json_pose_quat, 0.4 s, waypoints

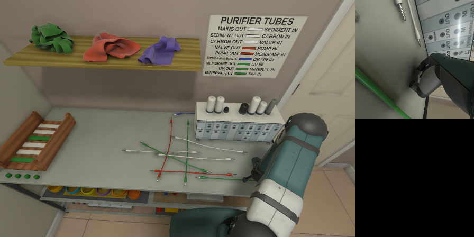R 450 -296 797, 0 -52 -86, 100 -4 2, 0, tips 18 43 103, 19 54 104, 6 44 68. Base. Head 2 48. Camera 18 176 1710, 67 2 -74, 4 -100 0
{"arm": {"position": [0.450, -0.296, 0.797], "rotation": [0.194, 0.696, 0.667, -0.185], "gripper": 0.000, "thumb": [0.018, 0.043, 0.103], "index": [0.019, 0.054, 0.104], "middle": [0.006, 0.044, 0.068]}, "base": [0.000, 0.000, 0.000], "head": [0.036, 0.839]}

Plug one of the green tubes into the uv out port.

{"arm": {"position": [0.450, -0.297, 0.794], "rotation": [0.193, 0.695, 0.667, -0.186], "gripper": 0.007, "thumb": [0.018, 0.029, 0.106], "index": [0.017, 0.066, 0.108], "middle": [0.006, 0.044, 0.074]}}
